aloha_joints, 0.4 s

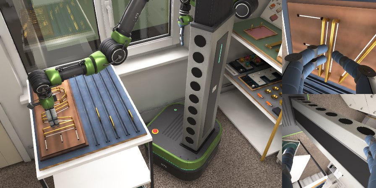R joints 0 -51 143 -160 92 3, 66 -144 911, -65 27 -71, -76 -20 62, 126, tips 0 -75 146, 12 74 147, -12 74 147. L joints 72 30 65 20 -98 81, 248 767 856, -30 17 -94, 82 -45 -35, 7, tips 0 13 145, 12 -11 147, -12 -11 147. Torso joints 661. Base. Camera -614 1145 1754, 49 -56 -67, -78 -62 -5
[1.254, 0.527, 1.133, 0.344, -1.709, 1.420, 0.06, 0.000, 0.013, 0.145, 0.012, -0.011, 0.147, -0.012, -0.011, 0.147, -0.005, -0.889, 2.499, -2.799, 1.610, 0.045, 1.00, 0.000, -0.075, 0.146, 0.012, 0.074, 0.147, -0.012, 0.074, 0.147, 0.661, 0.000, 0.000, 0.000]

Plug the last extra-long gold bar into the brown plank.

[1.250, 0.525, 1.156, 0.345, -1.728, 1.430, 0.09, 0.000, 0.014, 0.145, 0.012, -0.013, 0.147, -0.012, -0.013, 0.147, -0.005, -0.889, 2.498, -2.799, 1.610, 0.045, 1.00, 0.000, -0.075, 0.146, 0.012, 0.074, 0.147, -0.012, 0.074, 0.147, 0.661, 0.000, 0.000, 0.000]
